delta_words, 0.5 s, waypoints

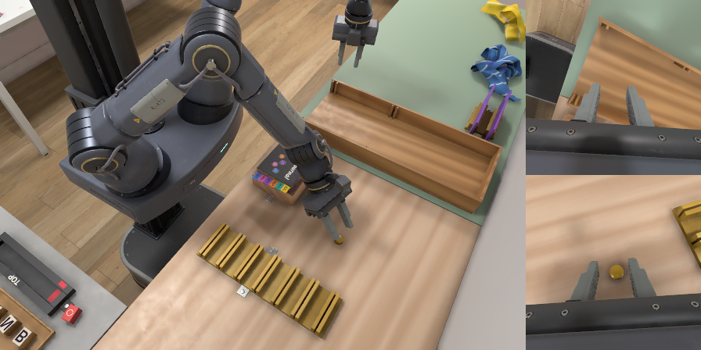R 189 797 439, 43 77 -47, -74 0 -67, 38. L 242 656 895, 0 100 0, 97 0 -23, 33. Base. Camera 849, 0 80 60, 100 0 0

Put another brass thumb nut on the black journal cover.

R left 2 down 33 near 4 tipaway 0 L near 1 B500500500
